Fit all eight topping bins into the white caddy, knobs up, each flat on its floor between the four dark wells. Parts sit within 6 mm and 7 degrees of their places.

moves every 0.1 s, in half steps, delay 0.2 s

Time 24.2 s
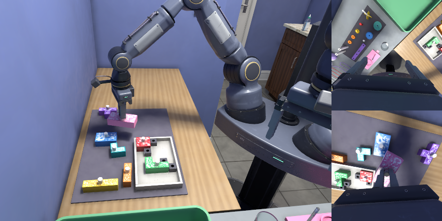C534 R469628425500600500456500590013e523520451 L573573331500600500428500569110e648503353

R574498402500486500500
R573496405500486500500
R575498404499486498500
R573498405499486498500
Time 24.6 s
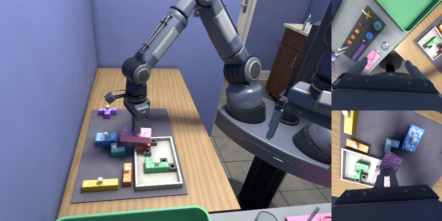C534 R487628400500600500445499584013e529516441 L574574331500600500428500569110e648503353

R571498406498486501500
R564498415498488501500
R557498428500490500500
R540506448500492500500
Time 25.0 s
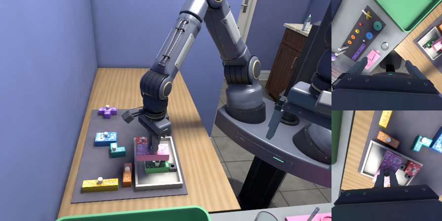C534 R501628382500600500438500578013e531516433 L574574331500600500428500569110e648503353

R524516471
R510528489
R505532496
R503522501
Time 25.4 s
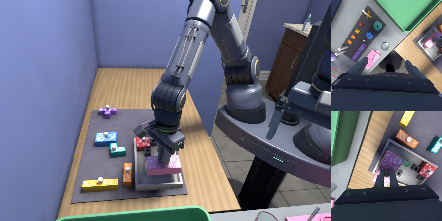C534 R508630372500600500435500576013e533518425 L574574331500600500428500569110e648503353

hold
hold
hold
R501498502
hold
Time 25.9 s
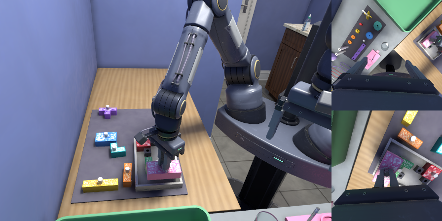C534 R509635372500600500435500576013e532520422 L574574331500600500428500569110e648503353

R499498503
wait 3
R503500501
R503504501
R501506502
R500508500
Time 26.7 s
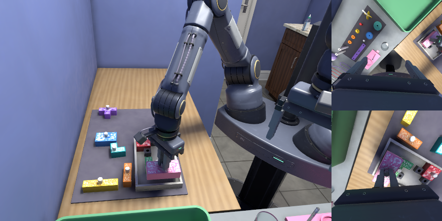C534 R508635372500600500435500576013e532520422 L574574331500600500428500569110e648503353

R500508500
R501508502
R501508502
R503510501
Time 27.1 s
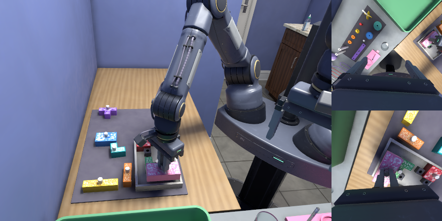C534 R508637372500600500435500576013e531521421 L574574331500600500428500569110e648503353

R503510501
R501508502
R501508502
R501508502
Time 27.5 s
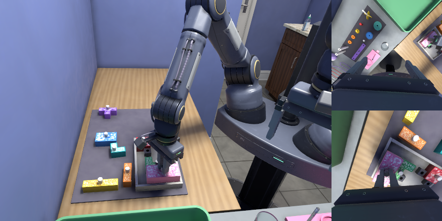C534 R508639372500600500435500576013e530522420 L574574331500600500428500569110e648503353

R501508502
R503508501
R503508501
R503510501
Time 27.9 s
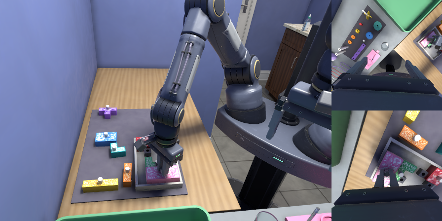C534 R508642372500600500435500576013e530523419 L574574331500600500428500569110e648503353

R501508502
hold
hold
R501498502
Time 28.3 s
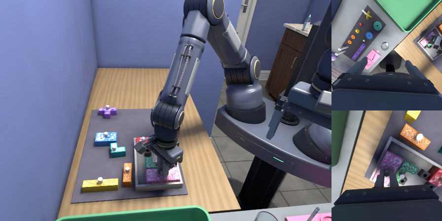C534 R508643372500600500435500576013e529524418 L574574331500600500428500569110e648503353

hold
hold
hold
R503498501500500500515
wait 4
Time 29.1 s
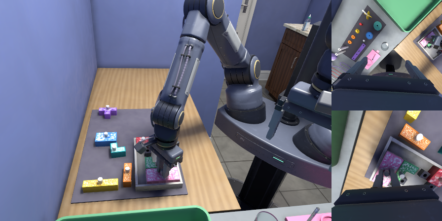C534 R508643372500600500435500576028e529524418 L574574331500600500428500569110e648503353

hold
R500492500
R500478500
R500464500
R495458503
R482462504
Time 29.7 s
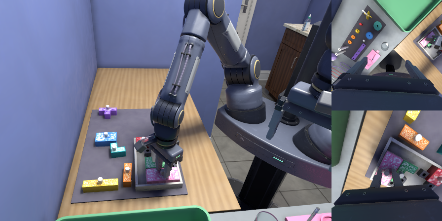C534 R508641372500600500435500576028e530523419 L574574331500600500428500569110e648503353

R460472505500502500500
R441486505500506500500
R421500506500508500500
R413512507500508500500
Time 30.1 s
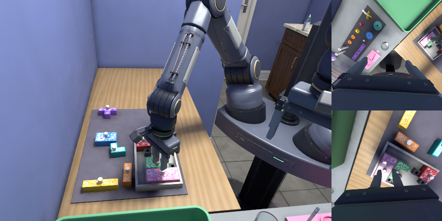C534 R504634373500600500435500576028e530521423 L574574331500600500428500569110e648503353

R420518508500506500500
R437518507500506500500
R456514505
R477510502499502503500
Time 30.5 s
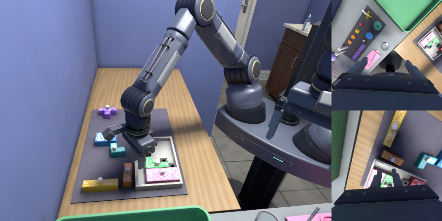C534 R484636374501600500440500580028e521530422 L574574331500600500428500569110e648503353

R491504500
hold
hold
R503514501
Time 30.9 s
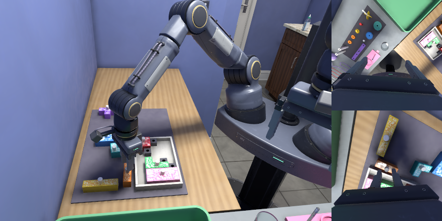C534 R479638374500600500441500581028e520532422 L574574331500600500428500569110e648503353

R503530501
R501532502
R501522502
R503510501
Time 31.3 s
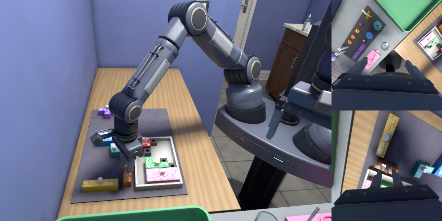C534 R479642374500600500441500581028e519533421 L574574331500600500428500569110e648503353

hold
hold
R501498502500500500472
hold
hold
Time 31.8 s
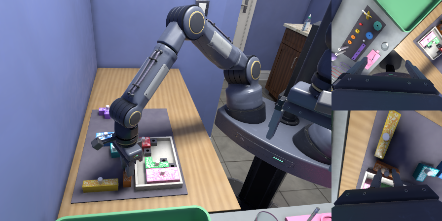C534 R479645374500600500441500581028e518535420 L574574331500600500428500569110e648503353

R502498499
hold
hold
hold
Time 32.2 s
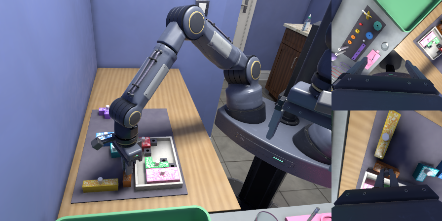C534 R479645374500600500441500581013e518535420 L574574331500600500428500569110e648503353

hold
R503480501
R503460501
R503442501
R507432501
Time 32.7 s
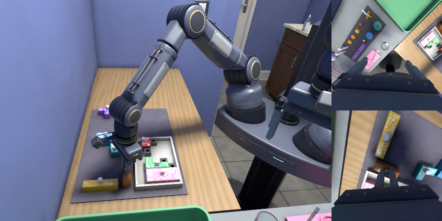C534 R479642374500600500441500581013e519534420 L574574331500600500428500569110e648503353

R520440500500498500500
R533454500500496500500
R544476500500496500500
R547492498500496500500
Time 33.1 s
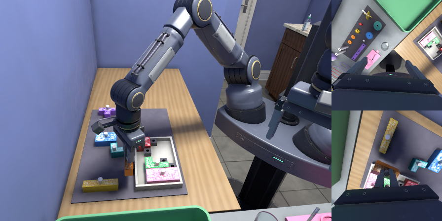C534 R482630374500600500440500580013e523527424 L574574331500600500428500569110e648503353

R539508498500496500500
R524516500
R513528499499498498500
R504532500
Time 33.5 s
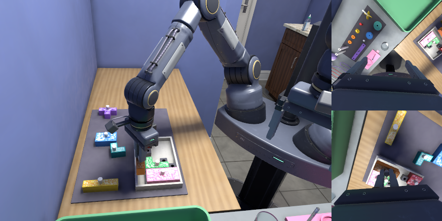C534 R491630373499600500438500578013e527523424 L574574331500600500428500569110e648503353

R501522502500500500500
hold
hold
hold
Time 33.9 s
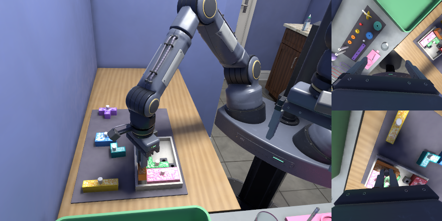C534 R491635373500600500438500578013e525525423 L574574331500600500428500569110e648503353

hold
R500500500
R500504500500498500500
R501508502
R501508502
R503508501
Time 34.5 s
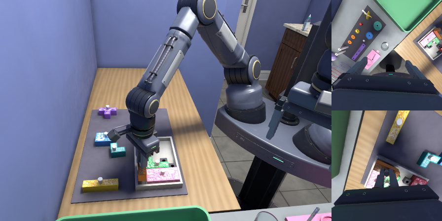C534 R491636373500600500437500578013e525525422 L574574331500600500428500569110e648503353

R503508501
R503510501
R501510502
R501508502
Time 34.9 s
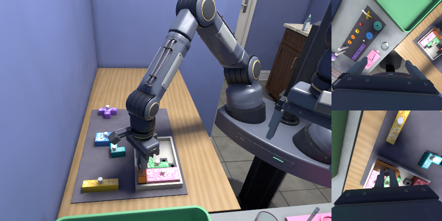C534 R491638373500600500437500578013e524527421 L574574331500600500428500569110e648503353

R500508500
R501508502
R501508502
R503510501
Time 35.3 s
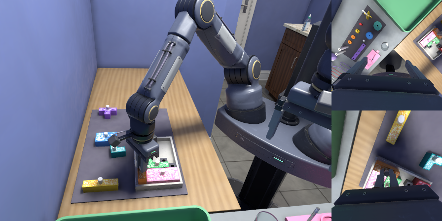C534 R491640373500600500437500578013e524528421 L574574331500600500428500569110e648503353

R503510501
R501508502
R501508502
hold
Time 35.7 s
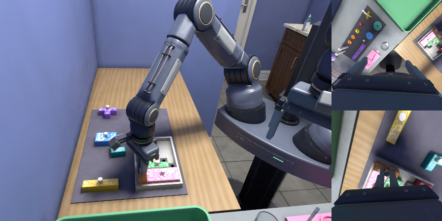C534 R491642373500600500437500578013e523529420 L574574331500600500428500569110e648503353

hold
R502500499500500500515
hold
hold
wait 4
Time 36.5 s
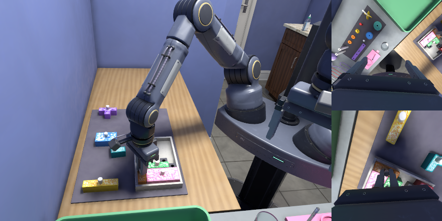C534 R491643373500600500437500578013e523529420 L574574331500600500428500569110e648503353

hold
R501496502
R501480502
R501464502
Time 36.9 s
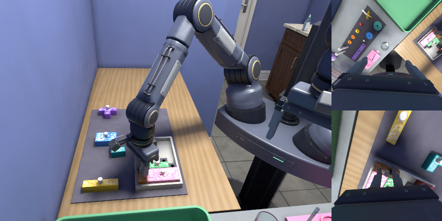C534 R491643373500600500437500578028e523530419 L574574331500600500428500569110e648503353

R497458499
R487460495
R466468487
R445482481500498500500
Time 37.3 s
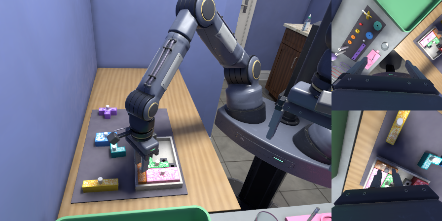C534 R490636373500600500437500578028e524527422 L574574331500600500428500569110e648503353

R422498474500496500500
R406508468
R411516470500498500500
R422520474
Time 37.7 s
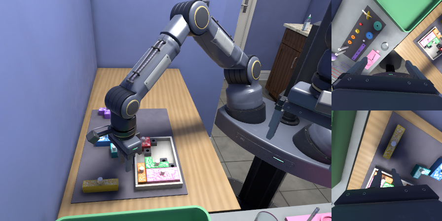C534 R476634368500600500436500577028e521532420 L574574331500600500428500569110e648503353

R445516481499498503500
R468510488499498503500
R487504495
R497500499
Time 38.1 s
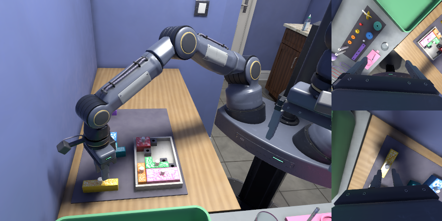C534 R461638362500600500435500576028e514548413 L574574331500600500428500569110e648503353

hold
hold
R503514501
R503530501
R503532503
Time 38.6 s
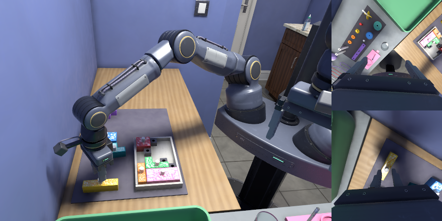C534 R460638362500600500434500575028e513550412 L574574331500600500428500569110e648503353

R501524502
R503512501
hold
hold
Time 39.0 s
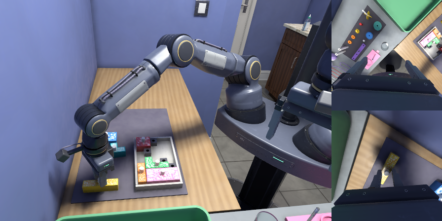C534 R460645362500600500434500575028e512553412 L574574331500600500428500569110e648503353

R501496502500500500472
R501498502
hold
hold
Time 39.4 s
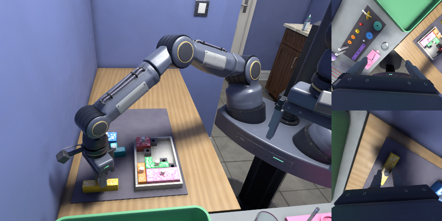C534 R460645362500600500434500575028e512554411 L574574331500600500428500569110e648503353

hold
hold
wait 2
R503480501
R503460501
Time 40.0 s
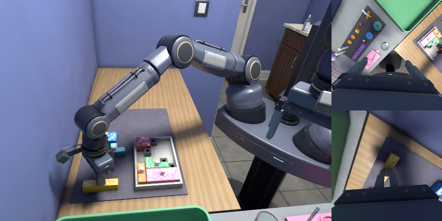C534 R460645362500600500434500576013e512554411 L574574331500600500428500569110e648503353

R505440502500502500500
R510432507500508500500
R523440520500522500500
R539456533500540500500
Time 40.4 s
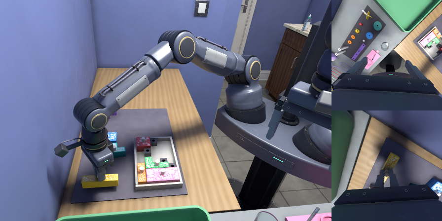C534 R460638362500600500435500576013e513549413 L574574331500600500428500569110e648503353

R558476550500562500500
R573490563500578500500
R581496571500586500500
R584498573499590498500
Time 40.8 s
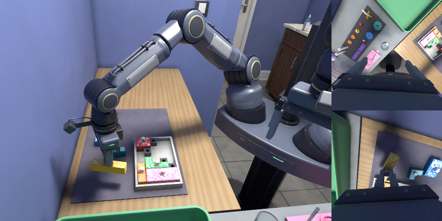C534 R470628371499600500468500595013e522530421 L574574331500600500428500569110e648503353

R587500574501592497500
R584500573501590497500e549448530
R579500567502584499500e546456529
R566500558500570500500
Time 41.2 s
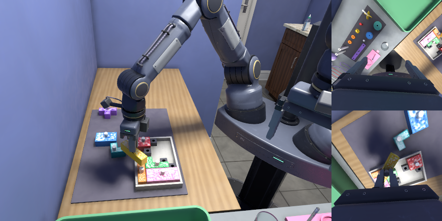C534 R488628387500600500534500594013e533516428 L574574331500600500428500569110e648503353

R548508542500550500500
R530516526502530499500
R514526511502514499500
R506532504
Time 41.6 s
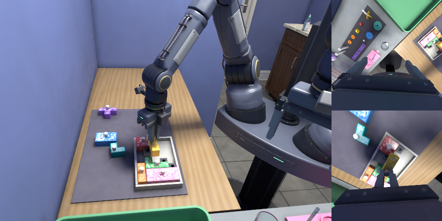C534 R500629398499600499573501569013e539511431 L574573331500600500428500569110e648503353

R501522502
R501506502
hold
hold
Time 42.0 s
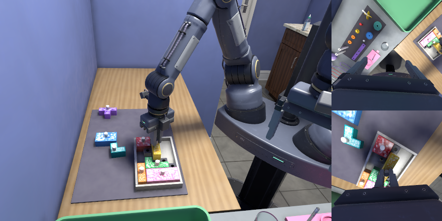C534 R501635399500600500575500566013e538513429 L574574331500600500428500569110e648503353

R502498499
R502502499
R502504499
R502506499500502500500
R502508499
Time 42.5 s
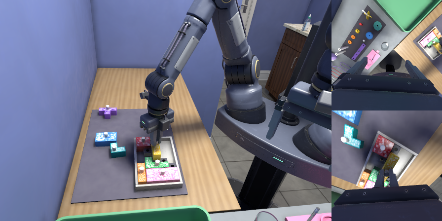C534 R501635399500600500575500566013e537513428 L574574331500600500428500569110e648503353

R503510501
R501510502
R501508502
R503508501
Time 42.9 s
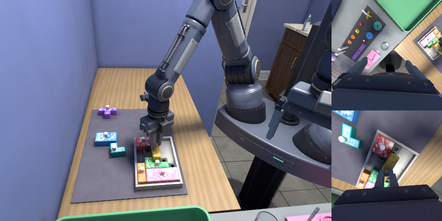C534 R501637398500600500576500565013e536515427 L574574331500600500428500569110e648503353

R503508501
R503510501
R500510500
R500508500
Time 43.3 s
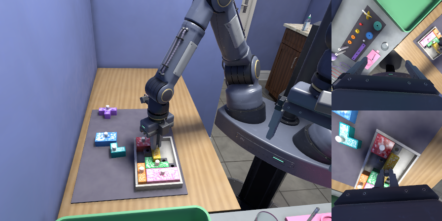C534 R501640398500600500576500565013e535516426 L574574331500600500428500569110e648503353

R501508502
R503508501
R503508501
R501508502
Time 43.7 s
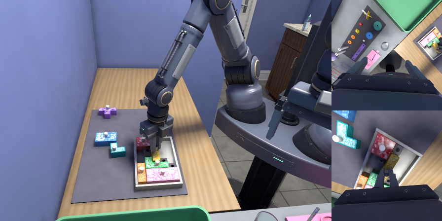C534 R501642398500600500576500565013e534517424 L574574331500600500428500569110e648503353

R501504502
hold
hold
R503500501500500500515
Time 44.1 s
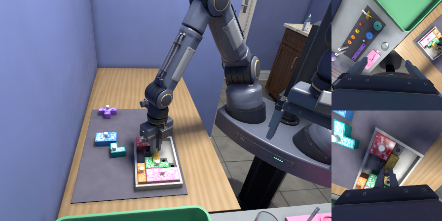C534 R501643398500600500576500565013e533518424 L574574331500600500428500569110e648503353

hold
hold
hold
hold
hold
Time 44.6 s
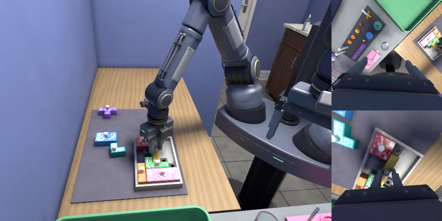C534 R501644398500600500576500565028e533518424 L574574331500600500428500569110e648503353

R501490502
R500472500
R496460502
R492458506
R475464512
